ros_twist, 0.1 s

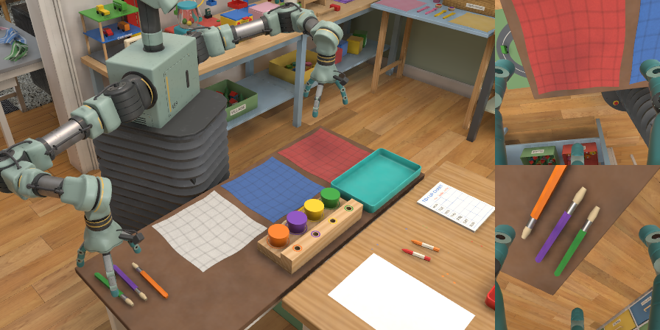R 223 -606 99, 0 0 -100, -31 -95 0, 142, tips 0 -82 147, 70 40 147, -71 41 147. L 517 231 204, 0 0 -100, 0 -100 0, 142, tips 0 82 147, 71 -41 147, -71 -41 147. Base. Camera 869 -1228 1009, -32 74 -59, 92 39 -1

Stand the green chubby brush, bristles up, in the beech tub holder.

right_twist: {linear: {x: -0.001, y: 0.007, z: -0.016}, angular: {x: 0.00, y: 0.00, z: 0.00}}
right_gripper: {position: 0.135}
right_thumb: {thumb_x: 0.000, thumb_y: 0.117, thumb_z: -0.001}
right_index: {index_x: -0.075, index_y: -0.044, index_z: 0.003}
right_middle: {middle_x: 0.067, middle_y: -0.041, middle_z: 0.007}
left_twist: {linear: {x: 0.000, y: 0.000, z: 0.000}, angular: {x: 0.00, y: 0.00, z: 0.00}}
left_gripper: {position: 0.142}
left_thumb: {thumb_x: 0.000, thumb_y: 0.000, thumb_z: 0.000}
left_index: {index_x: 0.000, index_y: 0.000, index_z: 0.000}
left_middle: {middle_x: 0.000, middle_y: 0.000, middle_z: 0.000}
cmd_vel: {linear: {x: 0.000, y: 0.000}, angular: {z: 0.00}}
